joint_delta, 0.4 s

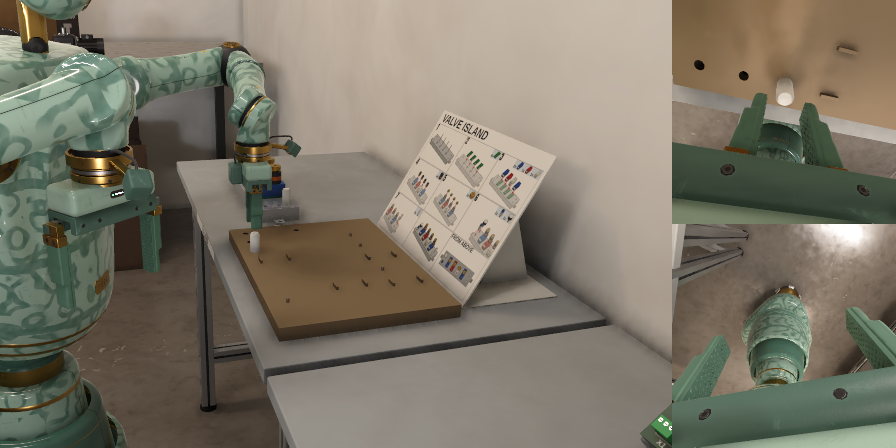R joints 147 85 -117 138 -116 126 -141, 311 -340 182, 0 0 -100, -50 -86 0, 110. L joints 109 52 -106 130 118 -96 128, 381 203 66, 0 0 -100, 37 -93 0, 33. Torso joints 291. Base. Camera 607 -1057 520, -5 94 -34, 100 6 3

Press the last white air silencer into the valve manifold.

L465497492492453520494500 B500500500
